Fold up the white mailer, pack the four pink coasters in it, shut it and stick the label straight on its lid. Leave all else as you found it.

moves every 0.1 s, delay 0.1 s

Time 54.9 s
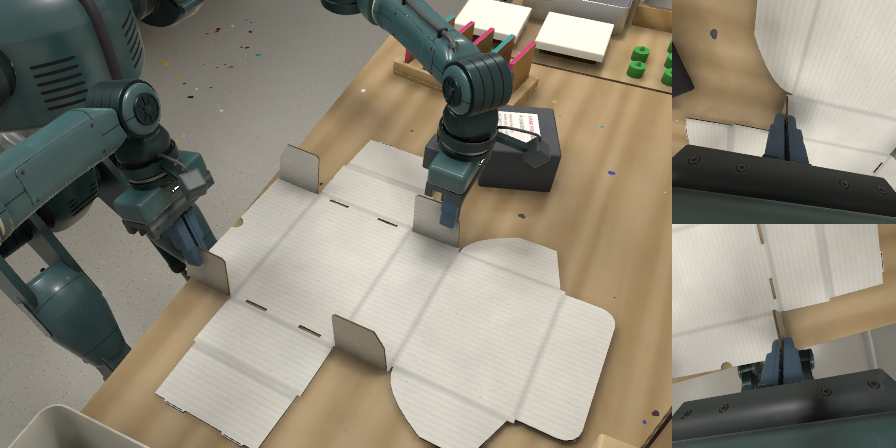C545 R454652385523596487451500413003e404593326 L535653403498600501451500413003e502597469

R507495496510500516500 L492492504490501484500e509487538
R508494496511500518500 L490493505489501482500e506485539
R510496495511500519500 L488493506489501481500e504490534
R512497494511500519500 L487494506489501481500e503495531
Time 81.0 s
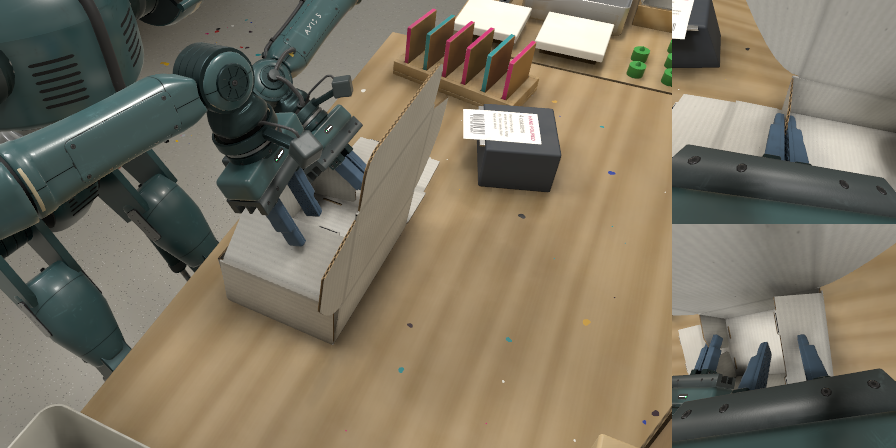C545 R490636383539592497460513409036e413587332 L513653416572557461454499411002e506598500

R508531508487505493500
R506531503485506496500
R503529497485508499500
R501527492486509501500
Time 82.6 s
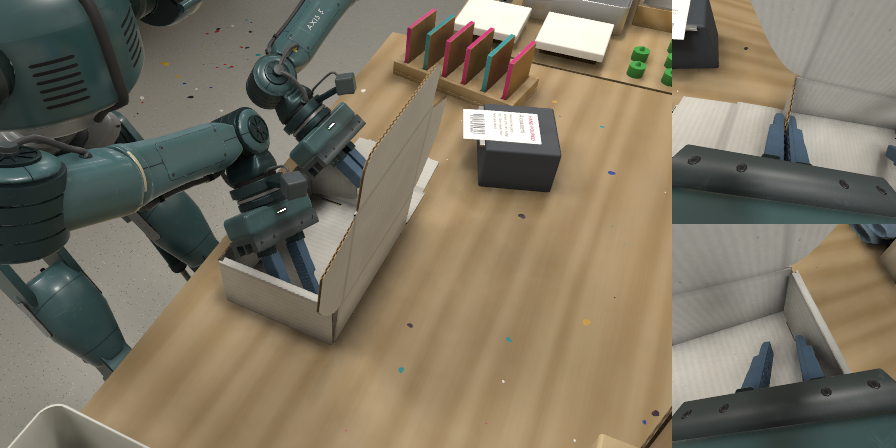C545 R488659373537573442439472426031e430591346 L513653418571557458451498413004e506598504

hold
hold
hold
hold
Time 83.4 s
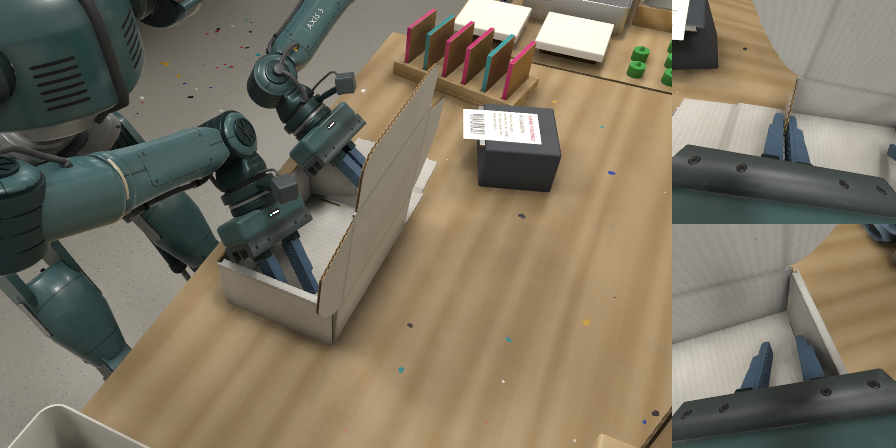C545 R487659374544574450443480420032e427591342 L513653418570557457449498414004e506597505

R498506496504497496500 L505512504
R498514495 L505512504
R499520496 L504512503
R500523498 L504512502
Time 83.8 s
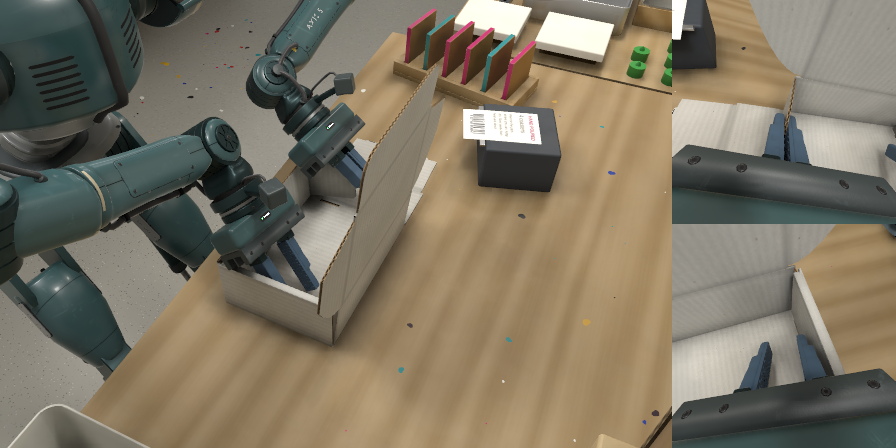C545 R488659374551574456447487417034e422592338 L513653417570557457449498414003e506597504

R501524499 L504512501
R501522500 L504512501
R503512501 L503512500
R504501503 L503512499
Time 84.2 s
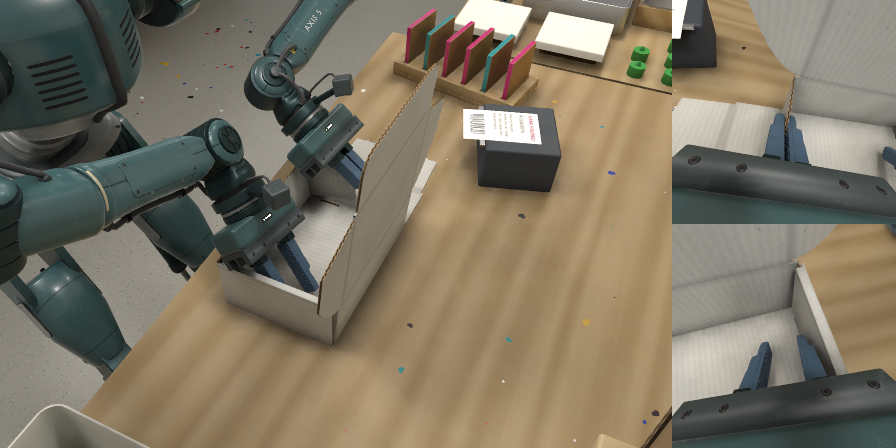C545 R487660375549575456448484416035e423592339 L512653417571557458450498413003e506598503

R506491505 L502510498
R506485506502502499500 L502507496
R501484505511500514500 L501505496
R494490504521498527500 L501503496
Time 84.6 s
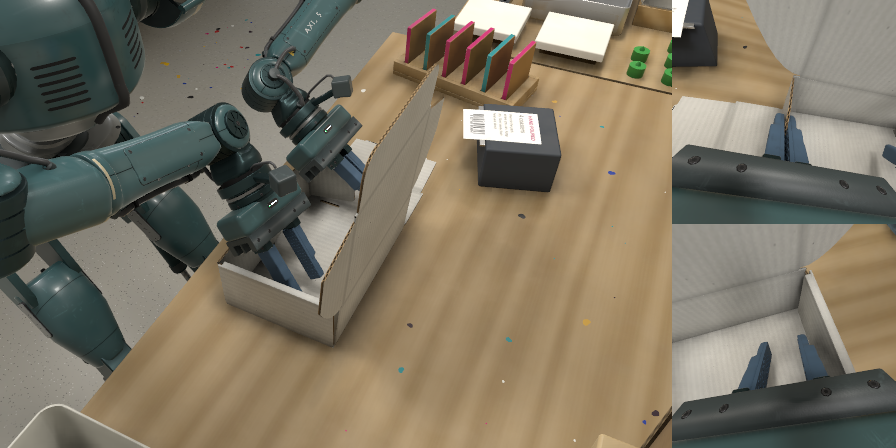C545 R489656378545579459447486416036e424590340 L512653416571558460452499412003e506598501

R495494503517498520500 L501502497
hold
R500500501501499501500
hold
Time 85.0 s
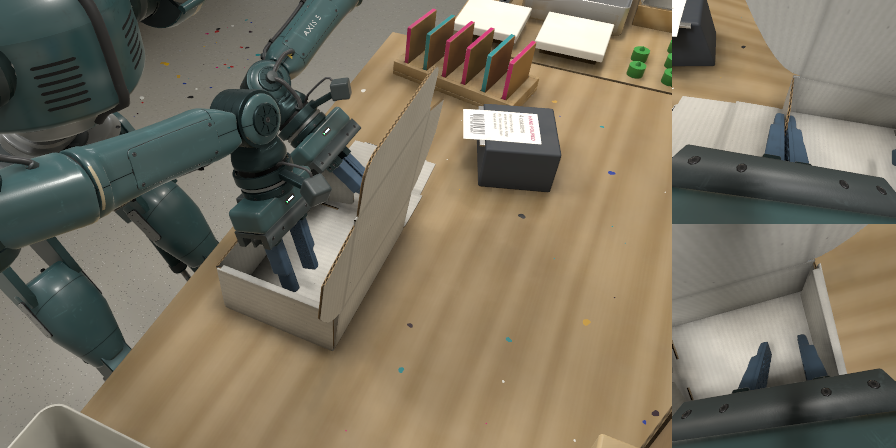C545 R487653378526593475452490413036e422589338 L512653415572558461453499412002e506598499

hold
hold
hold
R500500501
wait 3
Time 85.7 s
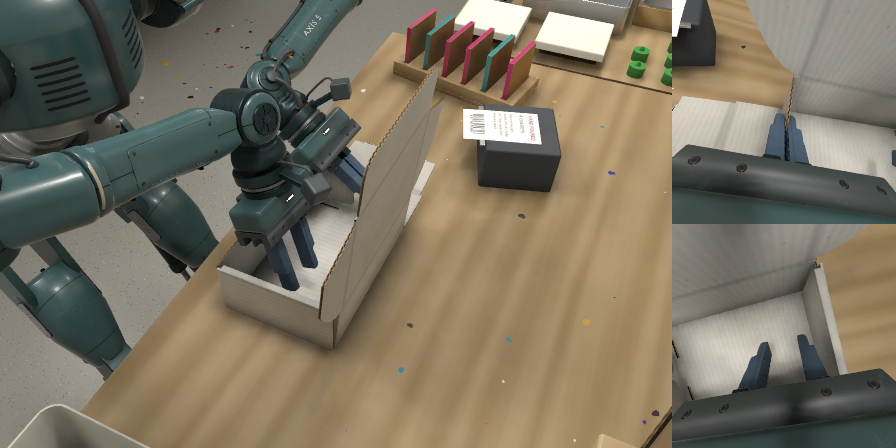C545 R487653379526593475452490413036e422589338 L512653415572558461453499412002e506598499

R499494498502500500492 L502502500501499499534
R498488496504499501500 L502500500
R497485494504498501500 L499491501502499502500
R497485493504498501500 L497479502504498507500e498481502
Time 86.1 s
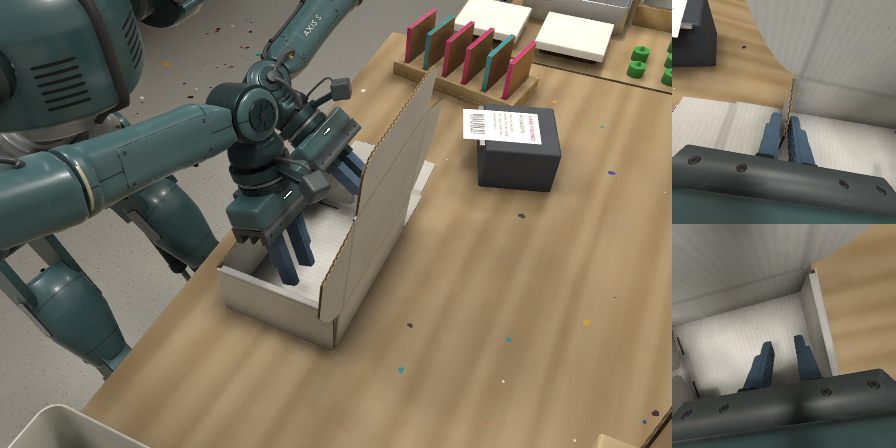C545 R486650377525595479453493412028e420588337 L512653415571559462453499412016e506598499

R496484492505498502500 L494471504508497514500e497473505
R495483490506498503500 L492470508511498519500e495472509
R494487489506499504500 L497482521511501522500
R494492489505499505500 L504494533510503524500
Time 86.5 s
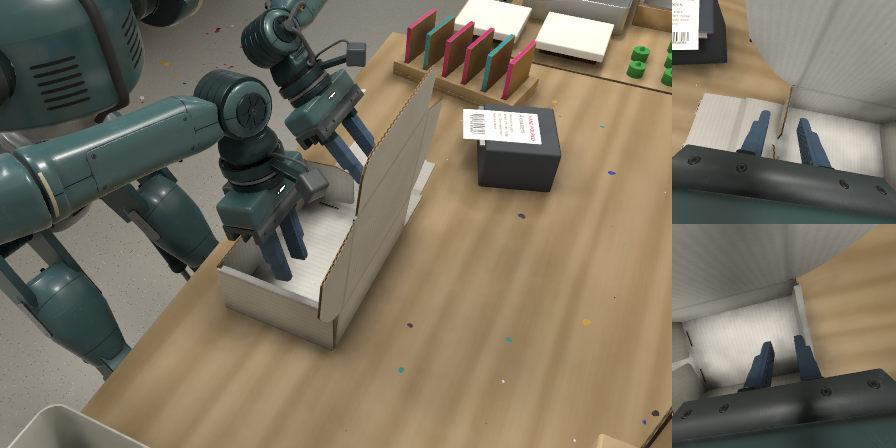C545 R484642374522597487456499410028e414586333 L509641418557577471455500411036e505588502

R494499488504499506500 L511503542509505525500
R494506487503500506500 L514508545509506524500
R495511490502500504500 L514510547509506524500
R497515493501500503500 L514511546509506524500
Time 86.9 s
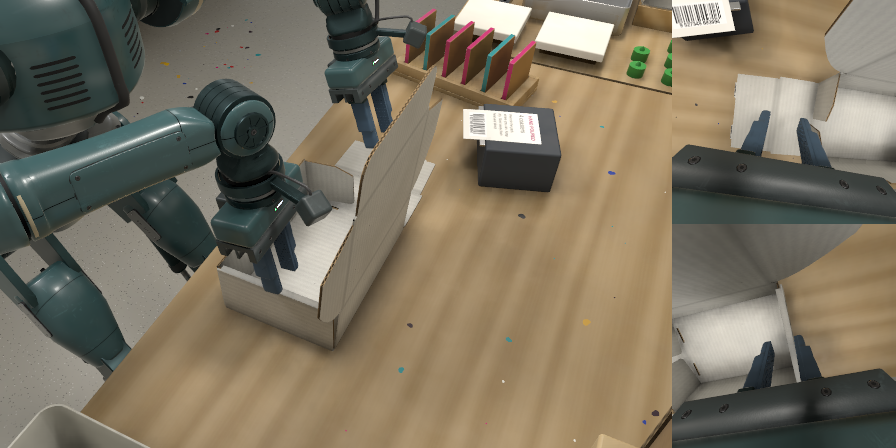C545 R482643368514599493457500410028e411587331 L514642437522596480449494414036e501589521

R498519497 L512519539508506520500
R499522499 L509529530506505515500e497510510
R500519500 L504538516504503508500
R500515500 L501540505
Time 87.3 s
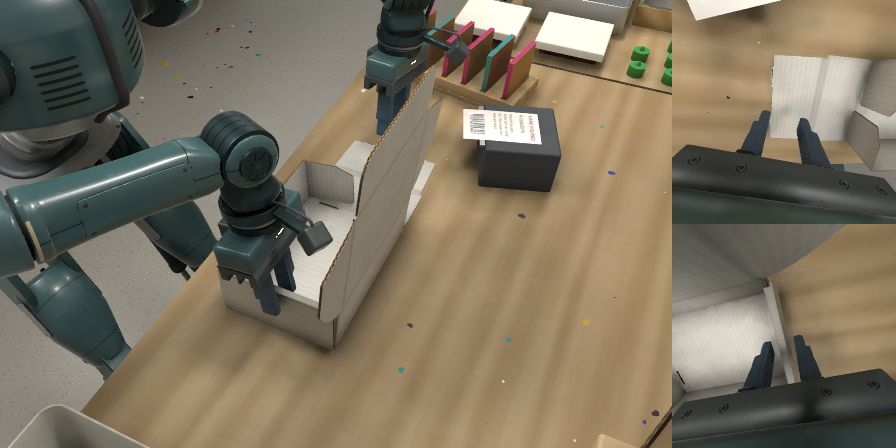C545 R481651367512599494457500410028e411591330 L518652452494599489445487417036e499594529

R500513500 L500534501
R500511500 L500522500
R500506500 L500510500
hold
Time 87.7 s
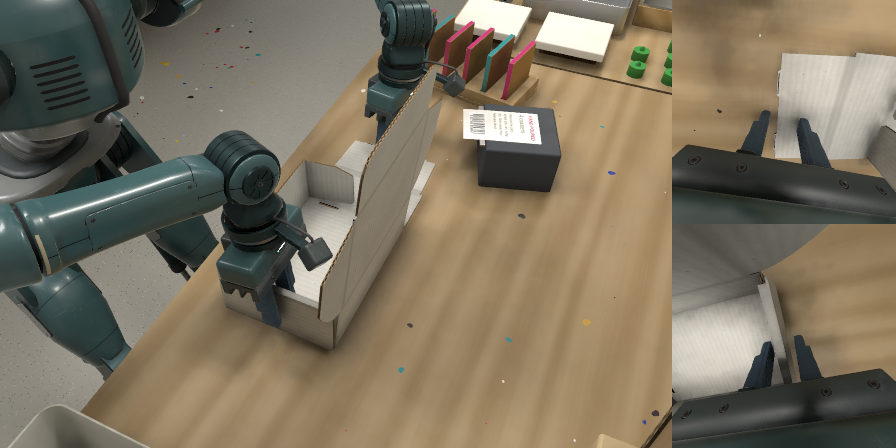C545 R481656367513599494457500410028e411594330 L518663453493599490445488417036e499599529

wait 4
R501500500
hold
R501500500
hold
R501500500
hold
R501500500500500500472
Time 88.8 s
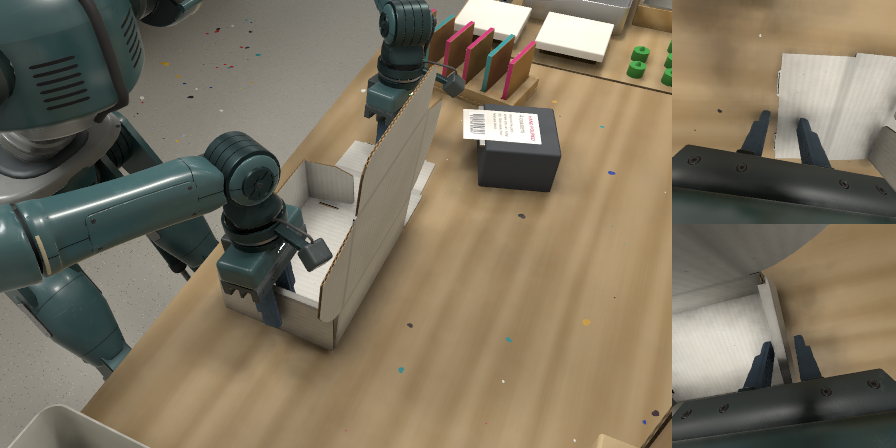C545 R481656367513599494457500410028e411594330 L518663453494599490445489417036e499599529

R500500500
L500505498
L501503494499501500500
L500503491498501501500
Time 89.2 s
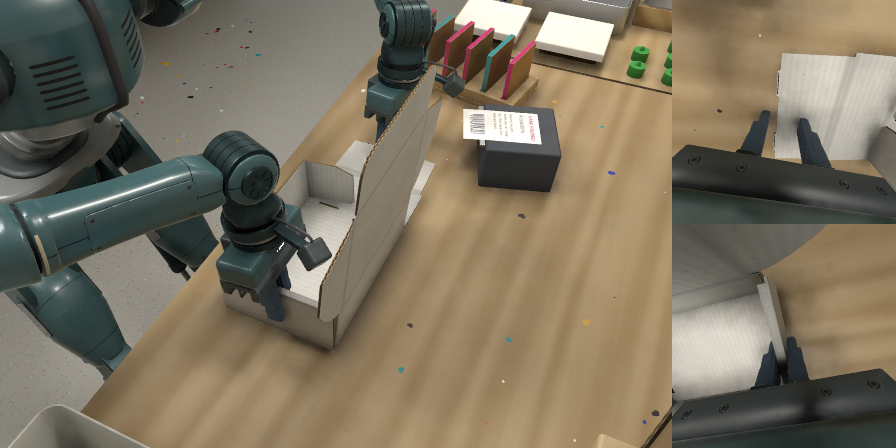C545 R481656367513599494457500410010e411594330 L518663453493599491445489417037e499599529

L498502488496501501500
R501502499 L497502489496501501500
R500504500 L498503493
L499502496498501501500
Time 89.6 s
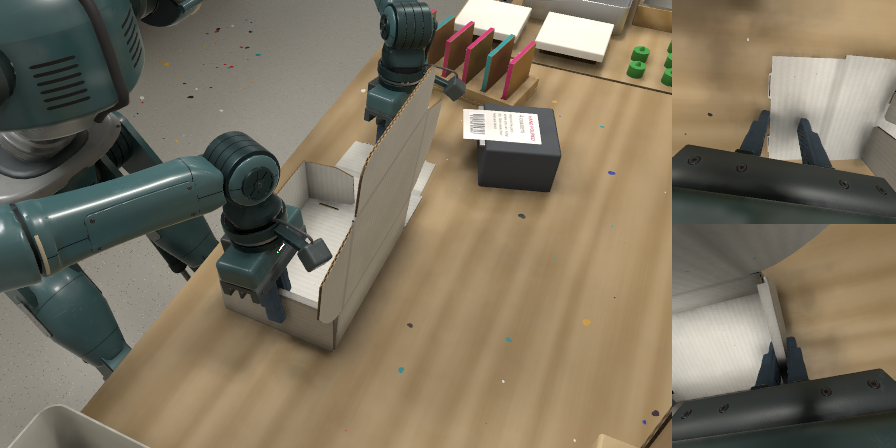C545 R481656366513599493457499410009e411594330 L518663450493599489445487418038e500599527

R501504502 L499500497496501502500
L499498497492500500500
L498496497487499496500
L498495497485499492500
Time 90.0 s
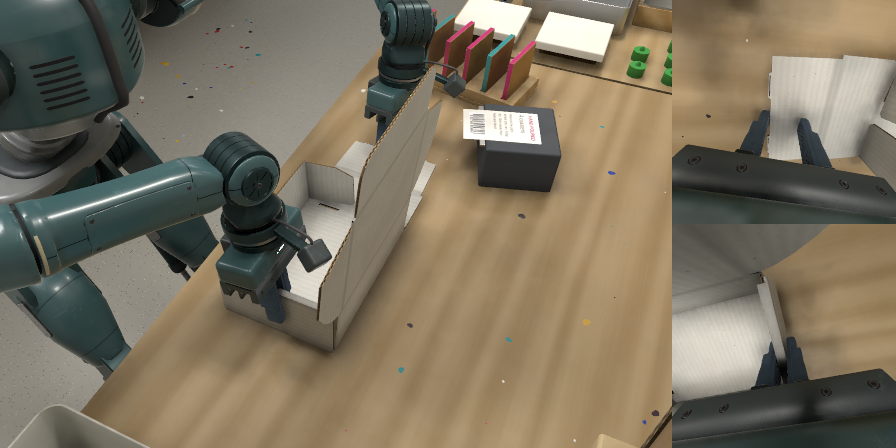C545 R481656366513599493457499410009e411594330 L518663449494598482445481419038e499600529

L498494496486497489500
L499493495490493492500
L499494494493488497500
L499494494495486502500e498496502
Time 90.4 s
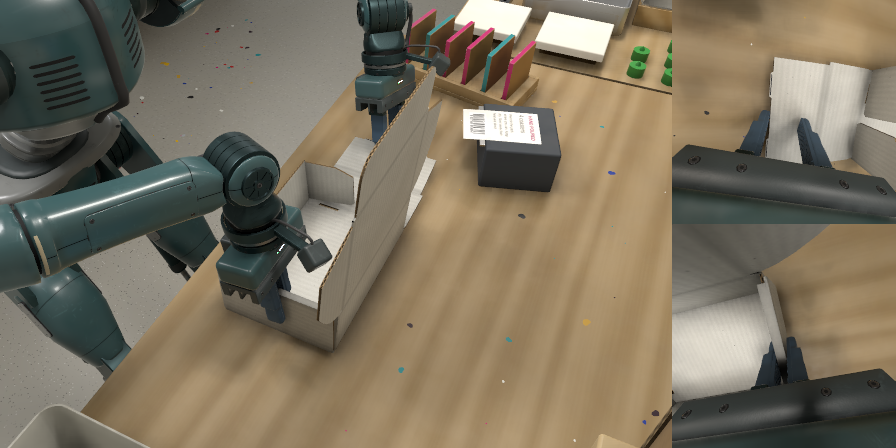C545 R481656366513599493457499410009e411594330 L518661449509594467449475417038e494601539

L500493496497486504500
L501490497499489503500
L500489497501496501500
L499487496502500499500
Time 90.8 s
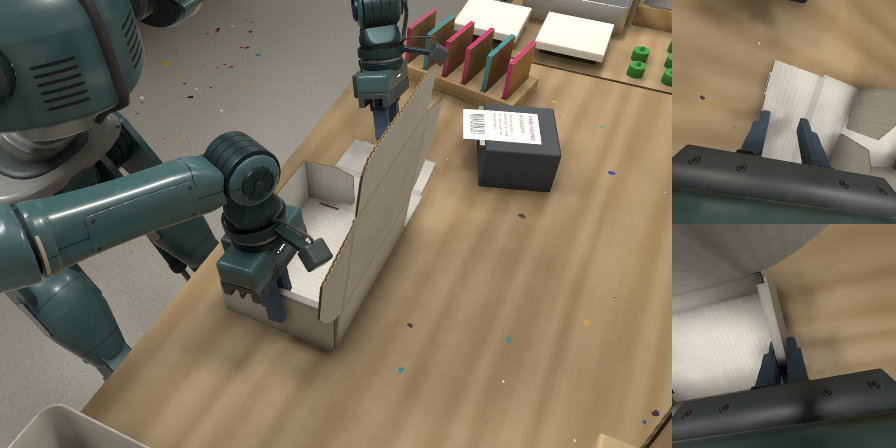C545 R481656367513599493457500410009e411594330 L518657447512593465465471411036e493600539

L498486496503500498500
L499489496
L500495498501500500500
hold
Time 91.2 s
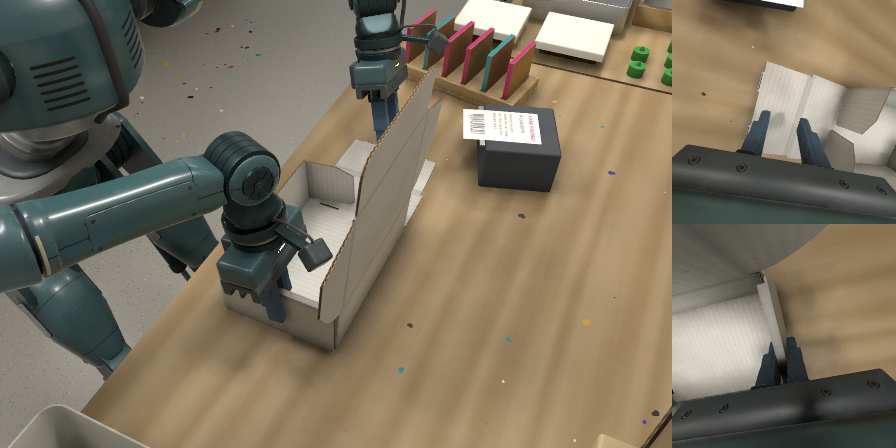C545 R481656367513599493457500410009e411594330 L517652446513594468465474410036e495598537

hold
L502504504505505503500
L504507509510511506500
L504509511512514508500
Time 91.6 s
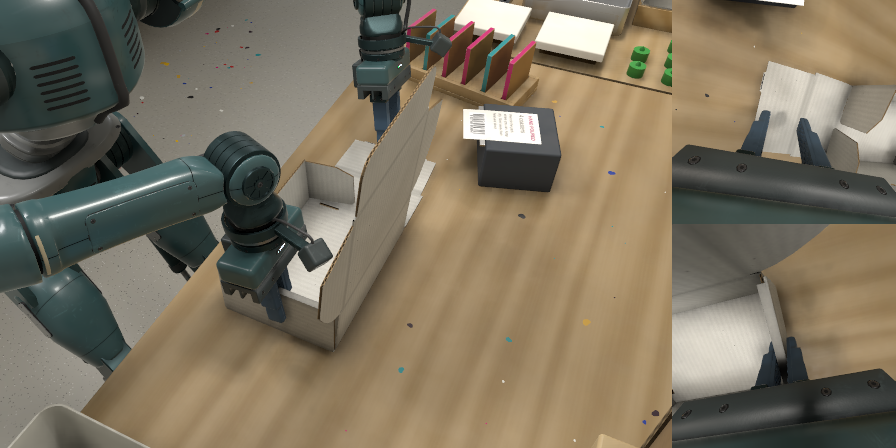C545 R481656367513599493457500410009e411594330 L518653447508596473461478411036e496597536

L504510512512514508500
L504516510510510506500
L503521507507507504500
L501520503
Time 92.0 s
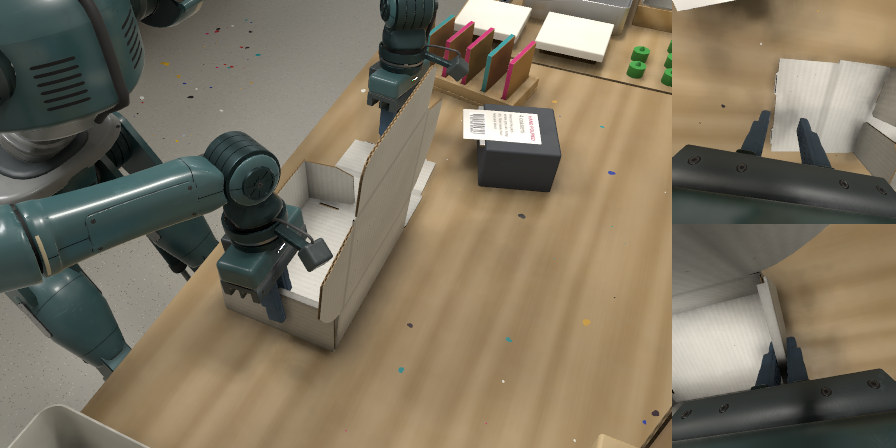C545 R481656367513599493457500410009e411594330 L519659452494599488447487416036e499598530

L500516500
L499509497500501500500
L497503494500502500500e502496495
L496503491498501500500e502497495
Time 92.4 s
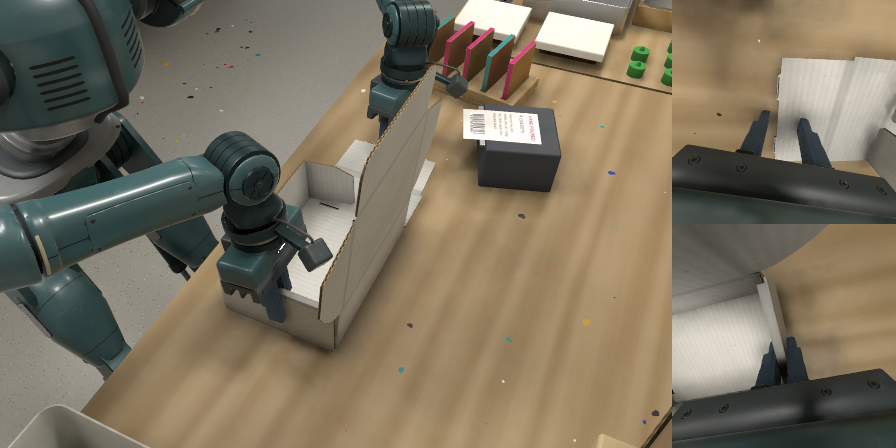C545 R481656367513599493457500410009e411594330 L519663452493599490445488417038e500600528

L495503488497501501500
L496503491497500502500
hold
hold
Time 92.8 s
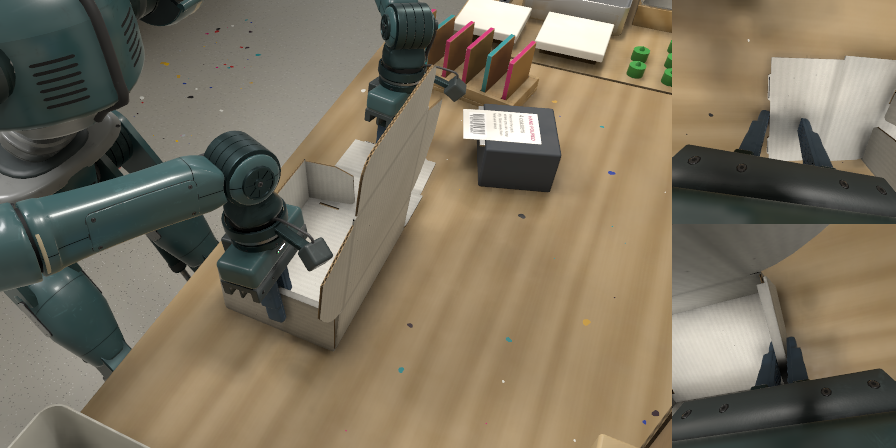C545 R481656367513599493457499410009e411594330 L518663450493599489445487418039e500599527

L498501495496501501500
L498500495494501501500
L498498495489500498500
L498496495486499495500
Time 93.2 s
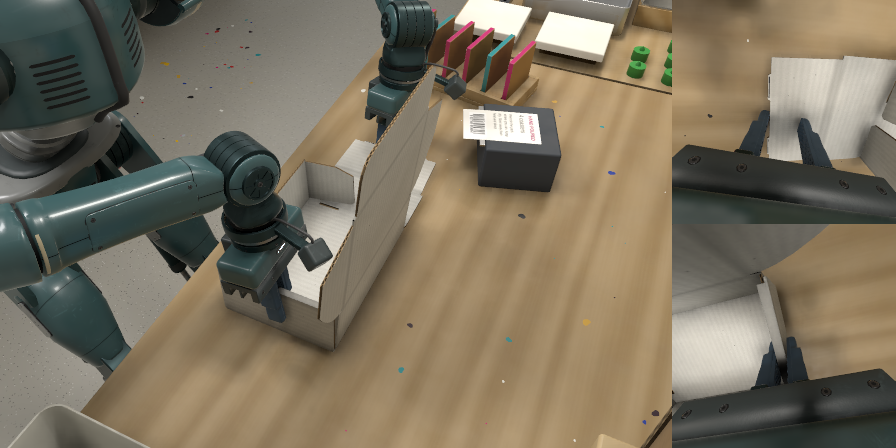C545 R481656367513599493457499410009e411594330 L518663450493599485444484418039e500599528

L497497495489499496500
hold
L498499496
R500504502 L498499496498501501500
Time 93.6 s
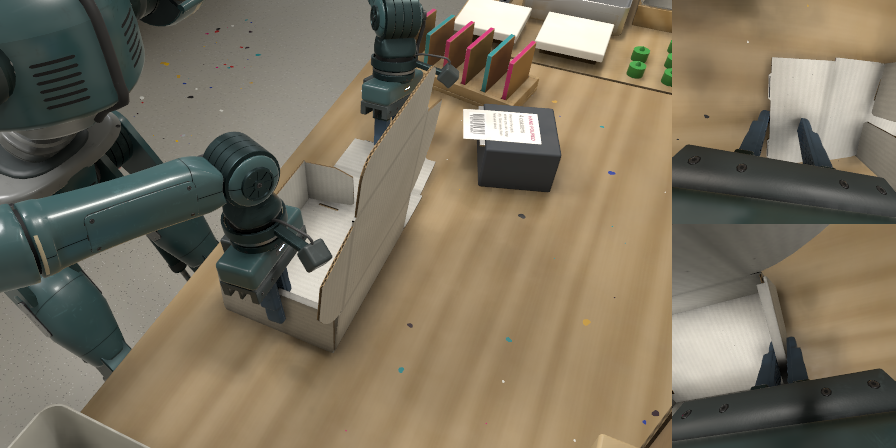C545 R481656366513599493457499410009e411594330 L518662449499597475445478420038e497600534

hold
hold
L497497494494499495500
L496494492490497491500
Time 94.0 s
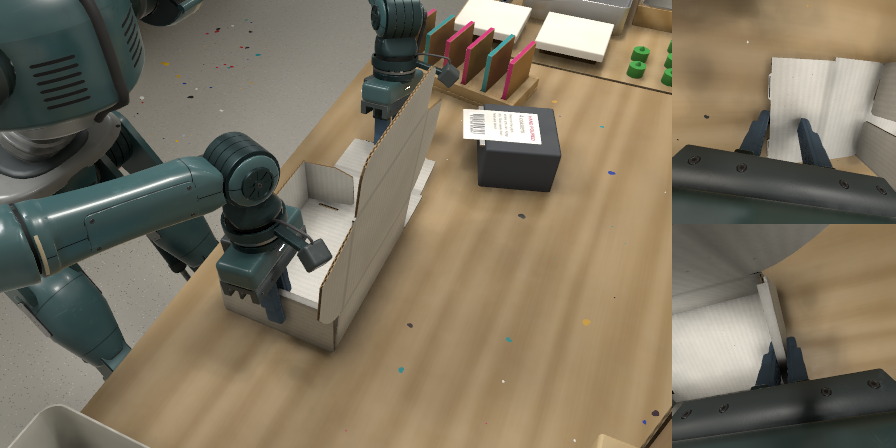C545 R481656366513599493457499410009e411594330 L518662449499596474445478420038e496600534

L496495493492498494500
hold
hold
hold
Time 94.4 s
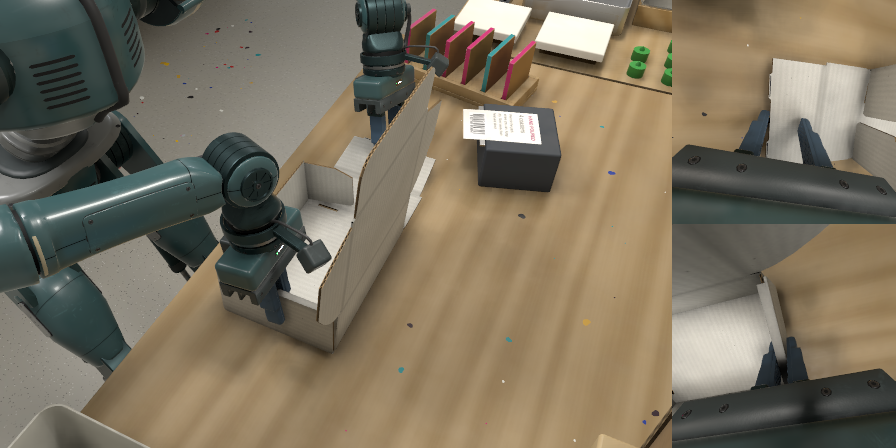C545 R481656366513599493457499410009e411594330 L518661449508594467446477419039e494601539

L497498493497494502500
L498496492495487503500
L498494492496486503500
L498493492497488504500
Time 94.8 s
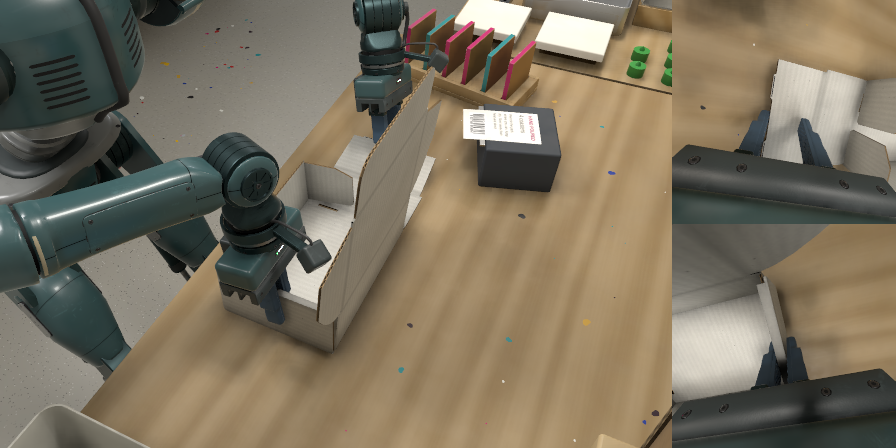C545 R481656366513599493457499410009e411594330 L518660448511593466457474414039e494601539

L497494493498493504500
L497498494498498502500
hold
hold
L496495493499501500500
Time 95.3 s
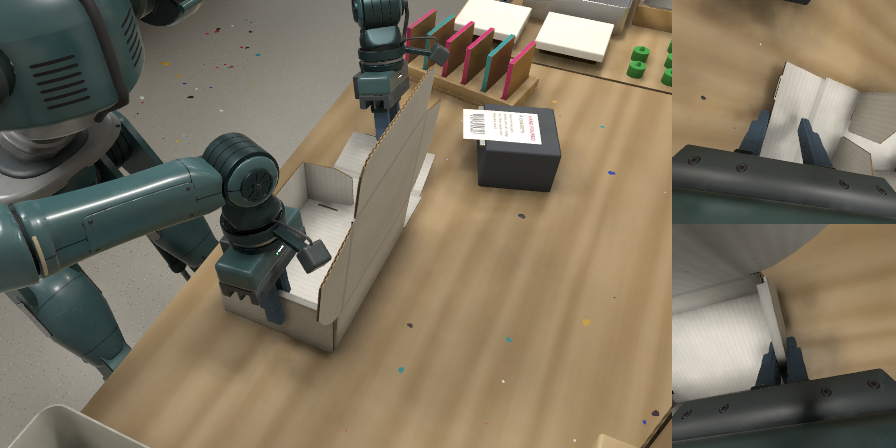C545 R481656366513599493457499410009e411594330 L518658447512594467466472410039e494600538

L496490492500501500500
L496487491500501500500
L496487492501500499500
L496486492501500499500
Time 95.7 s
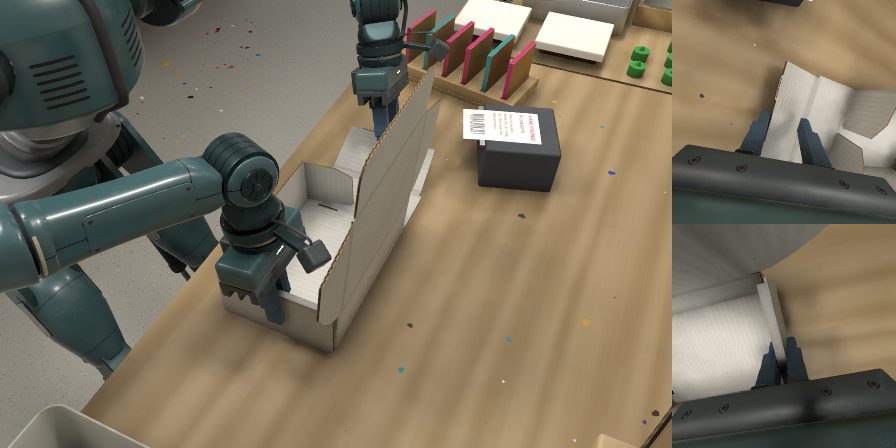C545 R481656366513599493457499410009e411594330 L517654446512594468465474410038e495599537

L496485491501500499500e504490491
L495483490502500499500
L494481488502501500500
L493479485502501500500
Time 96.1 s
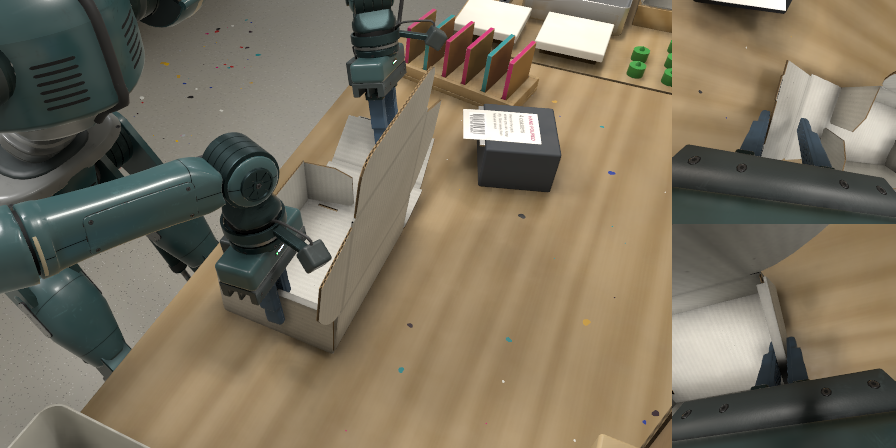C545 R481656366513599493457499410009e411594330 L516648443514595472464478409037e497595533

L493476483502500500500
L491474480502501500500
L489475477503501499500
L486477471504503499500
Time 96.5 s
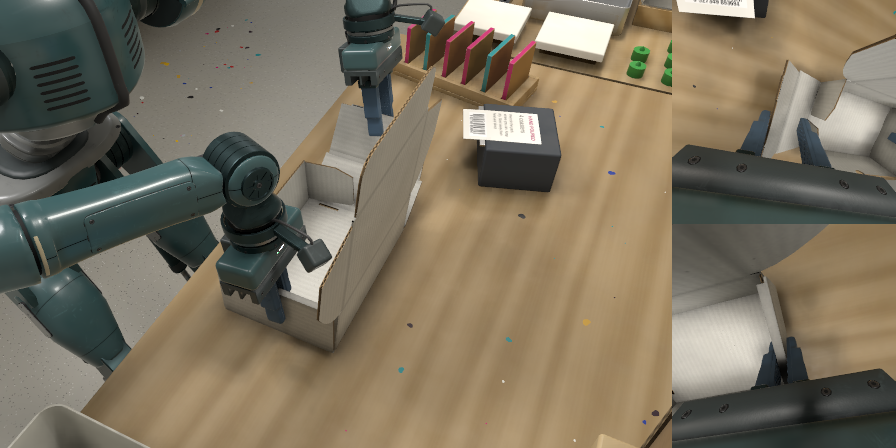C545 R481656366513599493456499410009e411594330 L513638436514596475463482409037e500590524

L485481469505504500500e506481462
L490490480
hold
L500500500
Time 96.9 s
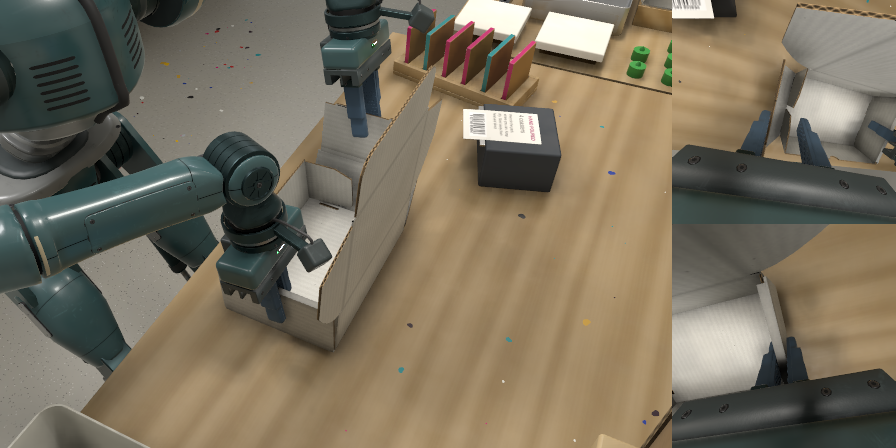C545 R481656367513599493457500410009e411594330 L507630425513597481459488410037e503583510

hold
L499500497500501500500
L491499481501503501500
L484498465501504502500
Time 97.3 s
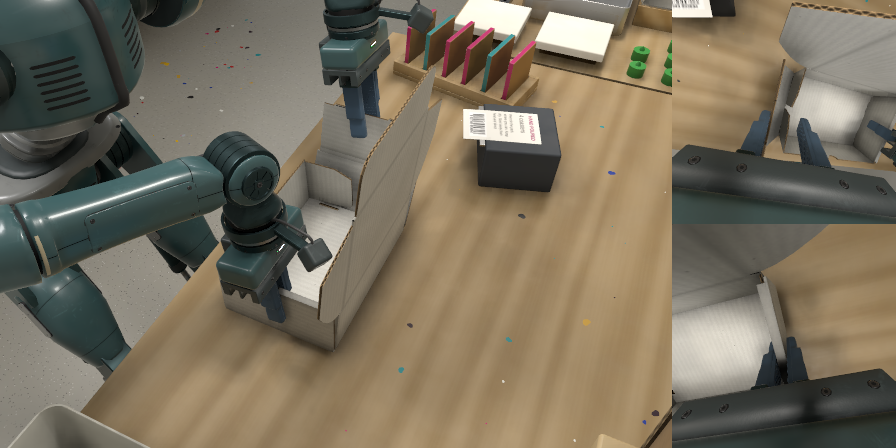C545 R481656367513599493457500410009e411594330 L507630424513597480459487410037e503583510

L487500460495504499500
L494504464489503494500
L494512470491501490500e500499483
L492519474497499487500
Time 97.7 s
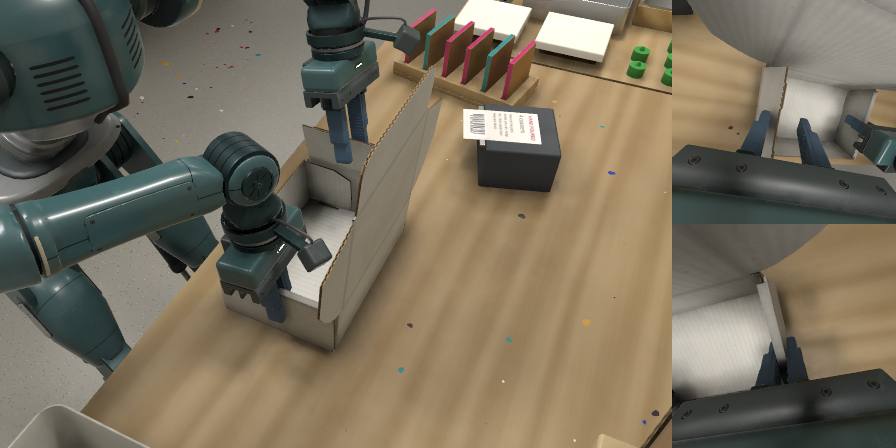C545 R481656367513599493457500410009e411594330 L502630409515595473453483413037e504583498

L493526479499498486500
L495530484500497486500
L498531489503495485500
L500530494506494485500
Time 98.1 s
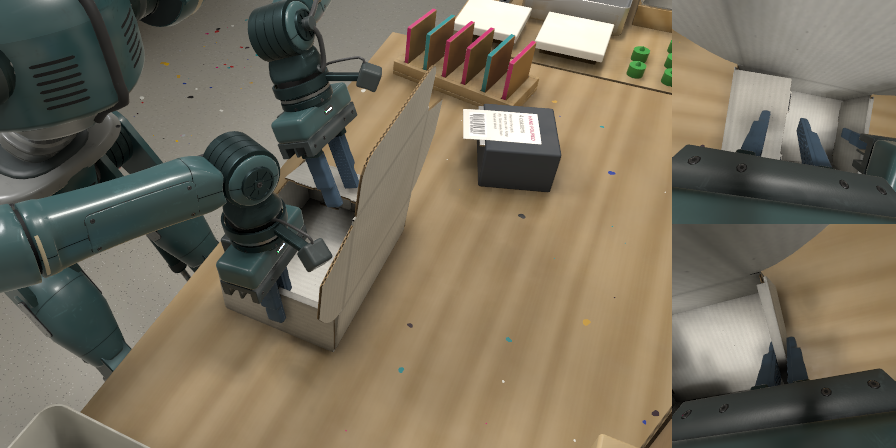C545 R481656367513599493457500410009e411594330 L499640400535589472453491412037e503583486

L504528500508493487500
L507526505509492489500e492504471
L508522508508492491500
L508517510508492492500
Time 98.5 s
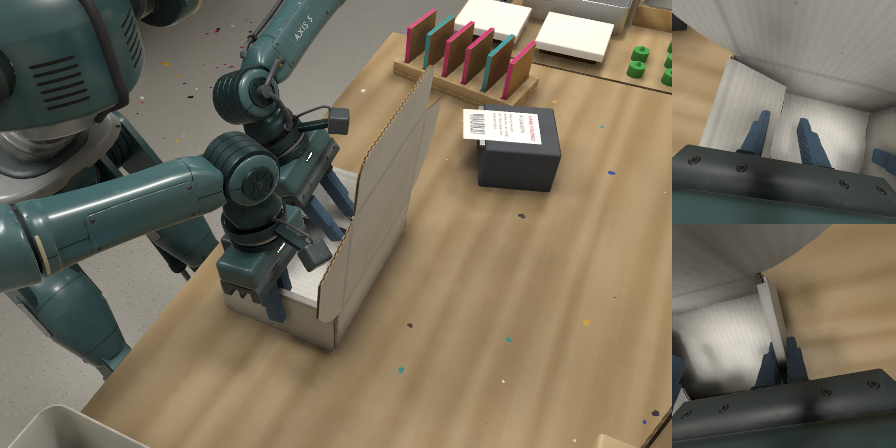C545 R481656367513599493457500410009e411594330 L500652399555583487463510408037e500585471

L508514513508492492500
L509511515507492491500
R499504499 L509508516506493494500
R498504496 L509505516505495497500
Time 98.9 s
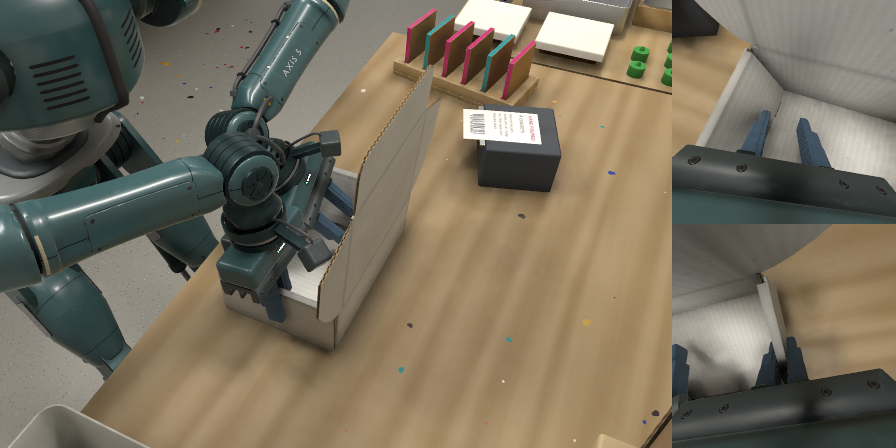C545 R481656367513599494457500410009e411594330 L503658404566575503476525406036e498587464

R496504493500500501500 L509504517
R495504490 L510504518502498500500
R493504487 L512504519e505497513
R493504485 L513504520
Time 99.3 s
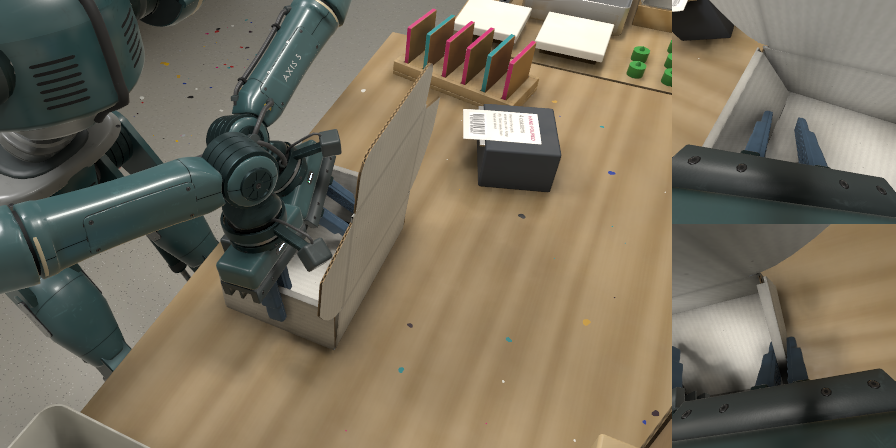C545 R481656367514599495458501409010e411594330 L504659407568573507479528406030e498587465

R493504485
hold
R494504487
hold
